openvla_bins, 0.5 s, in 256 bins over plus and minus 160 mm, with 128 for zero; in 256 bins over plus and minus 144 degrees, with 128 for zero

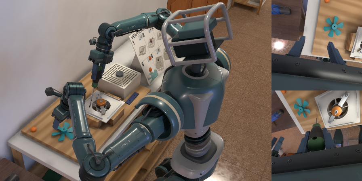R -173 -63 1569, -25 91 33, 57 -14 81, 31. L -293 121 1395, -37 57 73, 53 -52 67, 60. Base. Camera 1220, 6 -77 -63

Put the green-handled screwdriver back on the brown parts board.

116 115 136 131 86 124 58 140 85 162 132 145 140 130 128 128 128
